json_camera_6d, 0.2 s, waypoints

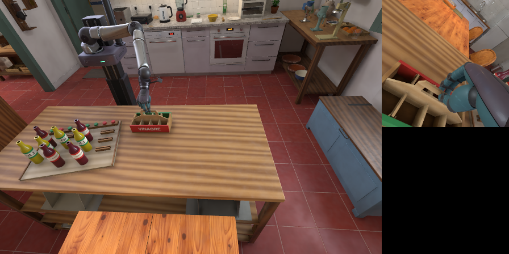R -275 -107 1172, 7 80 60, -9 60 -79, 0, tips 15 41 124, 23 54 125, 6 54 125, -10 43 56, -22 42 51. Base. Camera 860, -7 -72 -69
{"arm": {"position": [-0.275, -0.107, 1.172], "rotation": [0.994, 0.000, -0.111, -0.089, 0.604, -0.792], "gripper": 0.000, "thumb": [0.015, 0.041, 0.124], "index": [0.023, 0.054, 0.125], "middle": [0.006, 0.054, 0.125], "ring": [-0.010, 0.043, 0.056], "little": [-0.022, 0.042, 0.051]}, "base": [0.000, 0.000, 0.000]}

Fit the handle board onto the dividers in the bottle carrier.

{"arm": {"position": [-0.275, -0.107, 1.172], "rotation": [0.993, -0.007, -0.118, -0.090, 0.605, -0.791], "gripper": 0.002, "thumb": [0.015, 0.037, 0.123], "index": [0.024, 0.057, 0.125], "middle": [0.007, 0.057, 0.125], "ring": [-0.010, 0.043, 0.056], "little": [-0.021, 0.042, 0.051]}, "base": [-0.001, 0.000, 0.000]}
